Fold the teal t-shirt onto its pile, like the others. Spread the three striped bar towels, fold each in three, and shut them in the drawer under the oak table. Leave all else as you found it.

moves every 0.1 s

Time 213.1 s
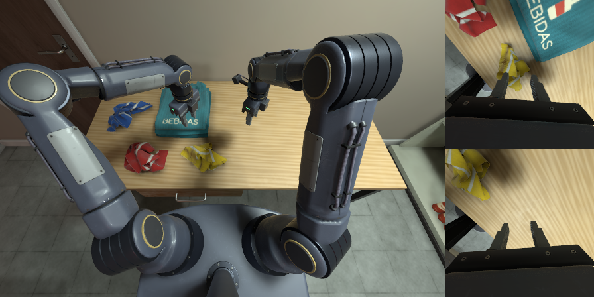C560 R527643367500600500557500582042e542539304 L465643365500600500557500582042e412559314 E500560

R493501490500517500500 L500500488500516500500
R493500490500516500500 L500500488500516500500
R493500490500516500500 L500500488500516500500
R493500490500516500500 L500500488500516500500
R493500490500516500500 L500500488500516500500
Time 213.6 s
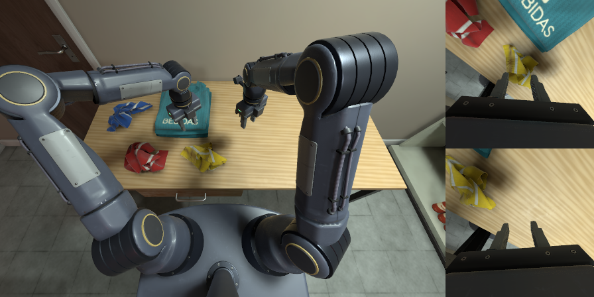C560 R523644362500600500579500562042e538538301 L465643360500600500578500562042e409558312 E500560

R493500490500516500500 L500500488500516500500
R493501490500516500500 L500501488500517500500e493504498
R493501490500516500500 L501501488500517500500
R494500490500516500500 L500501488500516500500
R493500490500516500500e487498493 L500500488500516500500
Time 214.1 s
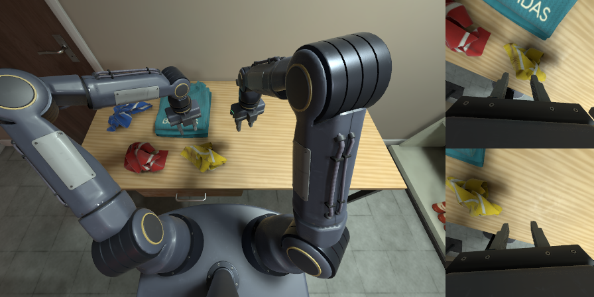C560 R520644358500600500593500537042e533537298 L465644354500600500593500536042e407559310 E500560

R493500490501516500500 L501500488500516500500
R493500490500516500500 L500500489500516500500
R493501490500517500500 L500500489500516500500
R494501491500515500500 L501500489500515500500
R494500491500513500500 L501500490500513500500e495504499
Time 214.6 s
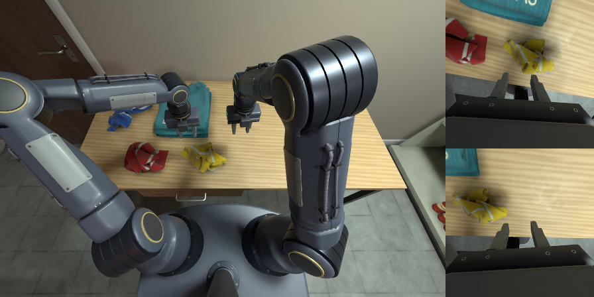C560 R516645354500600500600500509042e528536294 L465645349500600500600500509042e404558308 E500560

R497500493500510500500 L500500492500510500500
R497500495500508500500 L500500494500508500500
R499500497
L501499498
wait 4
R501499499
hold
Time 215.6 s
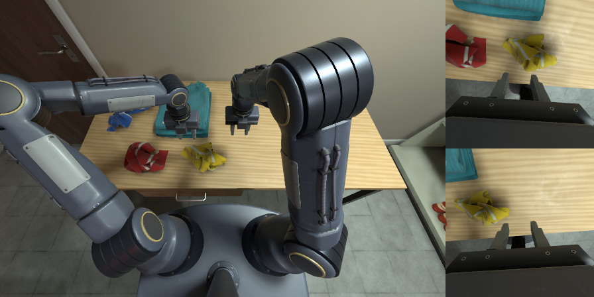C560 R515645352500600500600500500042e526536293 L465645347500600500600500500042e403559307 E500560

hold
hold
R505501498500498500500 L501505498500500502500
R510502497500495500500 L502511497500500503500
R517504496500491500500 L504518496500501504500
R521506495500488500500 L504523495500500506500
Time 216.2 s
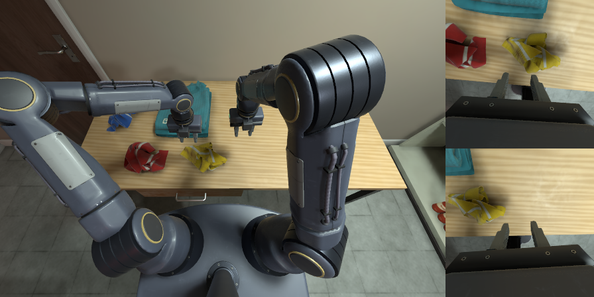C560 R520646351500600500600500509042e529535293 L466650346496600500600504500042e405560310 E500560

R524507494500486500500 L504528495500500507500
R527507494500485500500 L504530494500500508500e516515523
R528507493500485500500 L504532494500500508500e517518524
R527507494500485500500 L505531494501500508500e519518523
R526507494500485500500 L505529494501500507500
